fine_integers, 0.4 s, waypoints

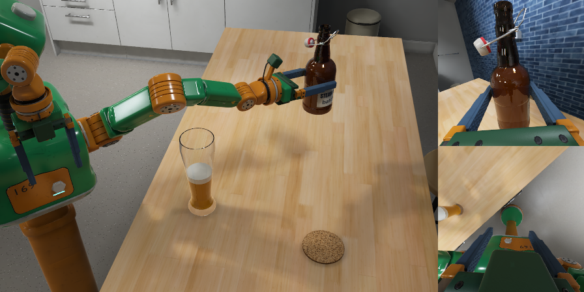R 226 40 1229, 0 0 -100, 0 -100 0, 80. L 227 717 1208, 7 99 -8, 100 -7 2, 76. Camera 987 -23 1828, -68 39 -63, 52 85 -3
22626,3987,122923,31370,16,10,8000,22743,71707,120768,-13077,-12476,-12369,7639

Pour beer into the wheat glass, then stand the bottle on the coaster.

22582,3832,122945,31403,18,-6,8000,27636,64208,122828,-10620,-14040,-11923,6617
